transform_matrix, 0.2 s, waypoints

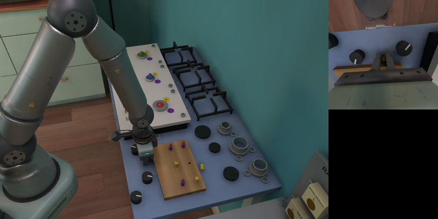R 313 -224 15, 0 0 -100, 73 69 0, 15. Base. Camera -192 -582 854, 63 35 -69, 48 -88 0
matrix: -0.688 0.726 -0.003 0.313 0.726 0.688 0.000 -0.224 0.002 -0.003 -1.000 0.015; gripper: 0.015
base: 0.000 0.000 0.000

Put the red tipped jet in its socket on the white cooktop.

matrix: -0.688 0.726 -0.003 0.313 0.726 0.688 -0.001 -0.224 0.001 -0.002 -1.000 0.014; gripper: 0.000
